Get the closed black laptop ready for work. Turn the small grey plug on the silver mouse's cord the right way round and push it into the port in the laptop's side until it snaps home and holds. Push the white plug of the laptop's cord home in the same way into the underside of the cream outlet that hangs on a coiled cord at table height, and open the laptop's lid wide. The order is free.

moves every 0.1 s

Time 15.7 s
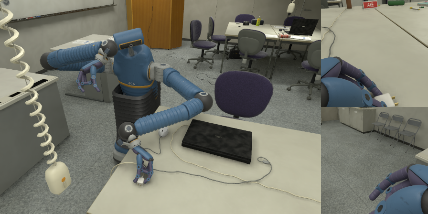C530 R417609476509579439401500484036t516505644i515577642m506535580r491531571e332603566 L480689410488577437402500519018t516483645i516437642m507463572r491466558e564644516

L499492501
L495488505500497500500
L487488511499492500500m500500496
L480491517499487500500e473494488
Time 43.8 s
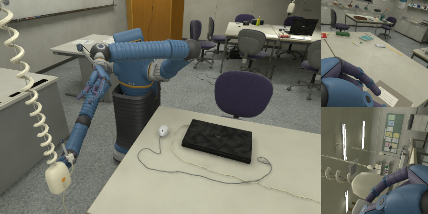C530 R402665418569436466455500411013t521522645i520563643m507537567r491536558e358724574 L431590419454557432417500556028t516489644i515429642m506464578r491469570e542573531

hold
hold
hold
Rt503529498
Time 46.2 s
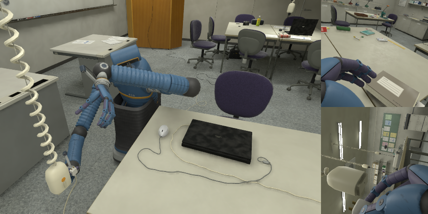C530 R402686418569436465455500411012t521523646i520563643m507537566r491536558e348748571 L431611419454558433417500556116t515527638i523389642m506389642r490388637e543620513

hold
hold
hold
hold
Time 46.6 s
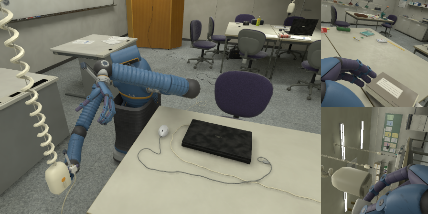C530 R402684418569436466455500411012t520523646i523563643m507537566r491536558e347747571 L432609420454557432417500556116t515527638i523389642m506389642r490388637e543621512

R500499501t502529497 L499499500
hold
hold
Rt503529498
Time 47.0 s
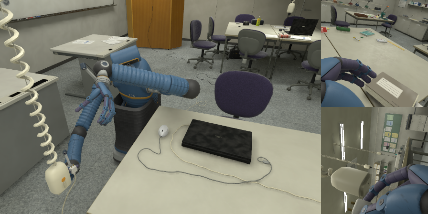C530 R402684418569436466455500411012t520522645i523563643m507537566r491536558e347747571 L432609420454557432417500556116t515527638i523389642m506389642r490388637e543621512

hold
hold
hold
hold
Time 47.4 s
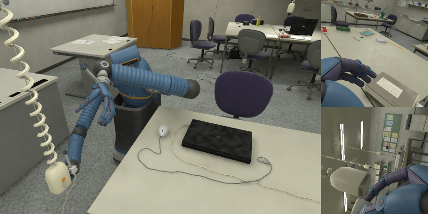C530 R402684418569436466455500411012t521523646i523563643m507537566r491536558e347747571 L431609419454557432417500556116t515527638i523389642m506389642r490388637e543621512

Rt503528497i496468485
R500500499501500501500t504525497i496471486 L498501500t500493503i500503500m500503500r500504500
R500502494503500501500t503524498i494472487 L495506498t500489503i500506500m500507500r500507500
R500504488504501502500t503523499i493473488 L491512496t500487502i500509500m500510500r500510500
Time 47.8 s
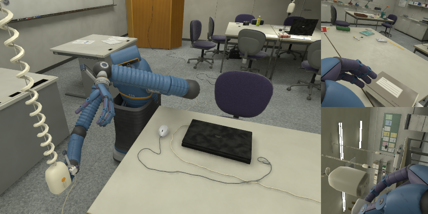C530 R402685417569437465455501411013t523522645i517563643m507537566r491536558e347746570 L431611419454557432417500556115t515522641i523393642m506392642r490392637e543622512

R502507483506501504500t501521499i500476490 L488518493t500490503i500510500m500511500r500510500
R503508480508501504500t498519499i503479492 L486522491t500492500i500511500m500511500r500510500
R502509478509502504500t496518499 L485523491500500499500t500493501i499500500m500499500r500504500
R502508478507502504500t495518499 L485522491t500489501i500502500m500499500r500503500
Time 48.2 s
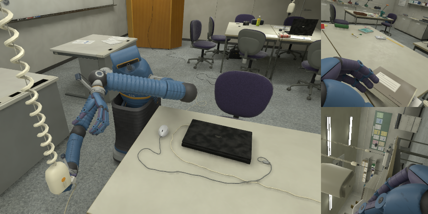C530 R403690407572445457453508412011t525524645i513563643m507537566r491536558e348742566 L425620415454558432417500556091t515510644i523404643m506404642r490404637e538626509

R501504480505501503500t494517499i504479492 L485521491t500500498i500502500m500503500r500502500
R500501481504500502500 L487519490m500505500
R499499482 L488516489i500503500m500505500
R500497482 L489514488t500496504i500504500m500501500
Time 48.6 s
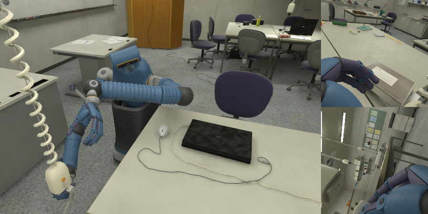C530 R404692399573450454453512413012t521523645i513563643m507537566r491536558e349733560 L420628411454558432417500556088t515509642i523406642m506406642r490406637e533629506

R500498482t496518500 L490513488t500485506i500508500m500503500
R500497483 L491513488t500502500i500500499m500501500
R500497483 L490513487t500505497i500497500
R499497484 L491511488m500499500
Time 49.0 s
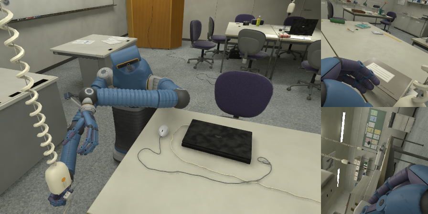C530 R404692390573450454453512413012t519523646i513563643m507537566r491536558e352723554 L415636404454558433417500556085t515508644i523408642m506408642r490406637e528633504

R499497488t496518499i504478491 L493507492t500501498
R500497494 L495504496t500501499
R500497499 L497501499
hold
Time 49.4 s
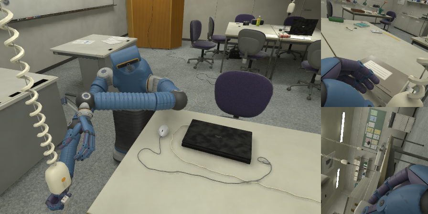C530 R403691386573450454453512413013t517522645i514563643m507537566r491536558e355717551 L413639401454558432417500556088t515510642i523407642m506407642r490406637e526634503

hold
hold
hold
hold
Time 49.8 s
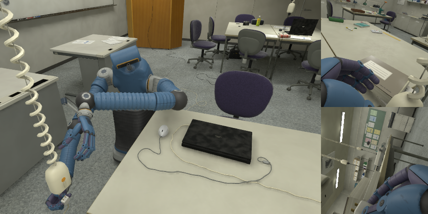C530 R403691386573450453453512413013t517522645i514563643m507537566r491536558e355717551 L413639401454558432417500556089t515511642i523407642m506407642r490406637e526634503

Rt497518499
L499497501
hold
hold
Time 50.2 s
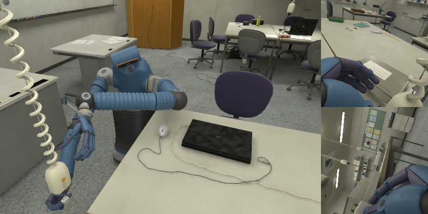C530 R403691386573450453453512413013t517522645i514563643m507537566r491536558e355717551 L413639401454558432417500556089t515511642i523407642m506407642r490406637e526634503

hold
Rt497518499 L497501498
L494505493500501500500
R500498501 L490509488
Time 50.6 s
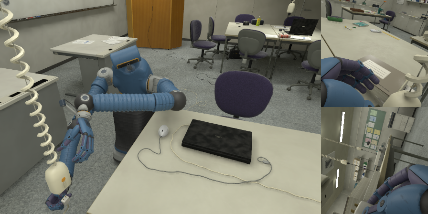C530 R403692386573450453453512413013t516522645i514563643m507537566r491536558e355717551 L411641398454558433418500557089t515511642i523407642m506407642r490406637e524635503

L487511484t500498500i500501500m500502500r500502500
L487511484t500495500i500504500m500505500r500505500
L489510486499501500500r500505500
L491508488i500505500m500505500r500505500
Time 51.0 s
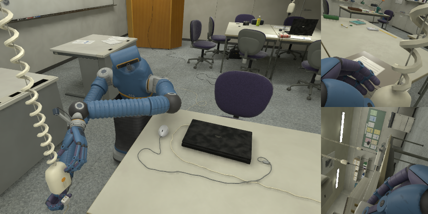C530 R403692385573450454453512413014t516521645i514563643m507537566r491536558e355717551 L406646391453558433418500558081t515506642i523410642m506412642r490410637e517638501

L492507491t500496501i500505500m500505500r500505500e485507497
L493504494i500505500e487505498
Rt497519499i504477491 L496502496t500497501
L498501498t500498500
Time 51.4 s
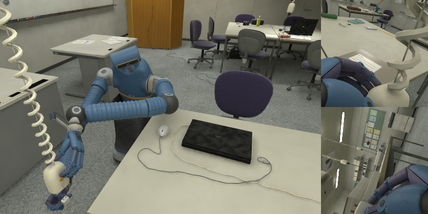C530 R403692386573450453453512413014t515521645i515563643m507537566r491536558e355718551 L404649388453557433418500558072t515503643i523416642m506416642r490415637e514639501

Lt500502499i500499500m500499500
Lt500494501i500505499m500502499
Lt500484504i499511499m500506499r500507500
Lt501471504i499517497m500510498
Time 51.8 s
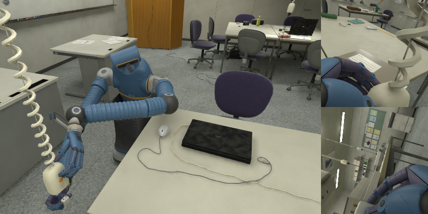C530 R403691386573450453453512413014t515521645i516563643m507537566r491536558e355717551 L404649388453557433418500558060t515495645i523421642m506419641r490419637e513639501

Lt501465502i499520496m500512498r500508500
Lt501470501i499520496m500511498
Lt501470500i498524495m500515497r500505500
Lm500516497r500505499
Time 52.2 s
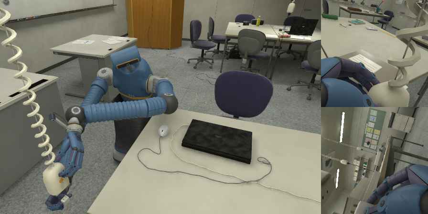C530 R403692386573450453453512413014t515521645i516563643m507537566r491536558e355717551 L404649388454557432418501557054t515489646i523421642m506420642r490423638e513639501

Li498525494r500505499
L499498501501501501500i498524494r500505499
hold
hold
Rt500519499i502478491
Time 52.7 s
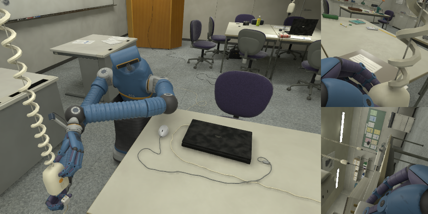C530 R403692386573450453453512413014t515521645i516563643m507537566r491536558e355717551 L404649388454558433418501557054t515490646i523421642m506420642r490424637e513639501

hold
hold
hold
hold
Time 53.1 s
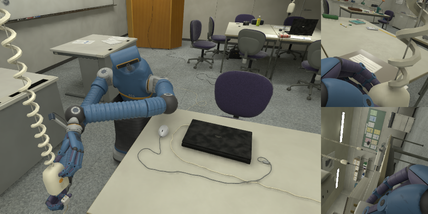C530 R403692386573450453453512413014t516521644i516563643m507537566r491536558e355717551 L404649388454558433418501557054t515490646i523421642m506420642r490424637e513639501

hold
R501494503499502499500 L502498502
R501491504498504499500 L504498504
R502488504496506499500 L504498504
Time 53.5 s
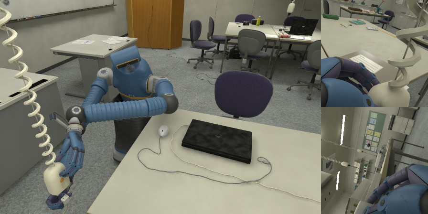C530 R403690386572449452450511414014t516521644i516563643m507537566r491536558e356720551 L405649389454558433418501557055t515490646i523421642m506420642r490424637e514639501

R502484504495507498500e522510500 L503498504
R502484504496508497500e521509500 L502498502
R501483504496507497500e519506500
R500486504497505498500e513502499 L500498501
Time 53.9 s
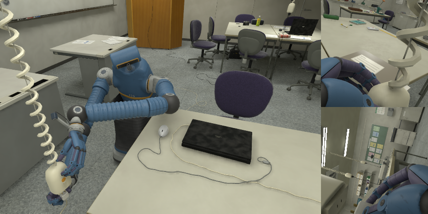C530 R404684387565444448442507419014t516521644i516563643m507537566r491536558e364726552 L406649389454558433418501557055t515490646i523421642m506420642r490424637e515638501

R500487503e506496498
R500490502e502493497
R500493502e499493497 L499498502
R500495502t500519500e499494497
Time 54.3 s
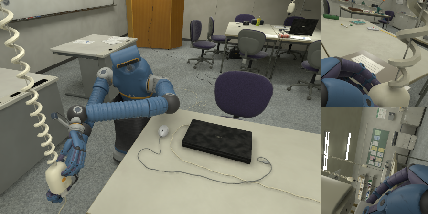C530 R404680387563443447440507420014t516521644i516563643m507537566r491536558e365726552 L406649389454558433418501557055t515490646i523421642m506420642r490424637e515638501

Re500495497
hold
L500498501
Lt500472500i498523495m500514497r500504500
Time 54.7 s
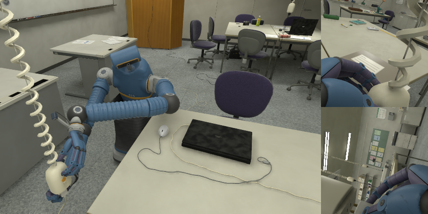C530 R403680387563443447440507420014t516521645i516563643m507537566r491536558e365726552 L406649389454558433418501557055t515490646i523421642m506420642r490424637e515638501

hold
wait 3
R502496502500498500500
R501496501500495500500e485479494
R500495500499494500500e481472492
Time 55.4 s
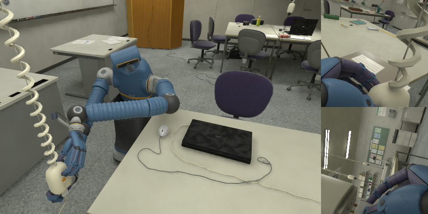C530 R404680387565443450443507418014t516521645i516563643m507537566r491536558e362723551 L406649389454558433418501557054t515490646i523421642m506420642r490424638e515638501

R499495500499494500500e484472492
R500497501500495500500t501519500e490478493
R499496501500496500500
hold
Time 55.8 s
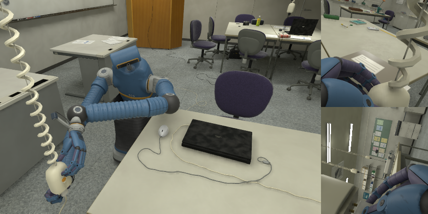C530 R404679387568443455449507414013t517522645i516563643m507537566r491536558e356715549 L406649389454558433418501557054t514490646i523421642m506420642r490424638e515638501

R501497502500499500500
hold
hold
hold
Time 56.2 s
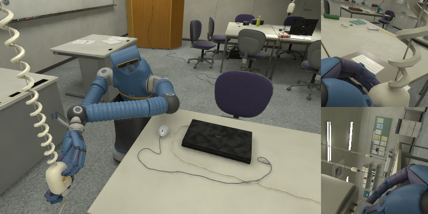C530 R404679387569443455450507414013t517522645i516563643m507537566r491536558e355714549 L406649389454558433418501557054t514490646i523421642m506420642r490424638e515638501

R500498502
hold
hold
R500497501499500500500
R500497501498501501500
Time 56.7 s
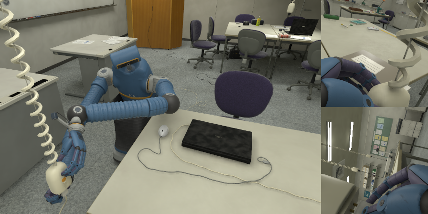C530 R404679386569442456450506414013t517522645i516563643m507537566r491536558e355713549 L406649389454558433418501557054t514490646i523421642m506420642r490424638e515638501

R500496502
R500496502499500500500 L499499502
R501495502
R501494502 L500500502
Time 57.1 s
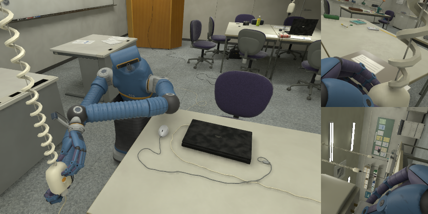C530 R404679386569442456449505414013t517522645i516563643m507537566r491536558e356713549 L406649389454558432418501557054t514490646i523421642m506420642r490424638e515638501

R501494502
L499500501
hold
Lt501473500m499514497
